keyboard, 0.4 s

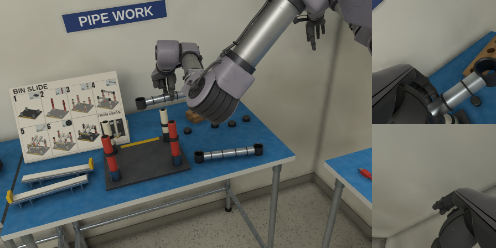R 532 459 1348, 20 98 0, 22 -4 97, 96, tips 15 -12 123, 26 105 124, 5 106 125, -16 106 122, -40 102 103. L -103 488 996, 0 100 0, 31 0 -95, 22, tips 15 -28 124, 22 -65 125, 5 -65 125, -12 -42 56, -28 -40 51. Base. Camera 1558, -5 53 85, 100 9 0

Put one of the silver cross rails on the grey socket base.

L> a92 r8 s9 e1 x15
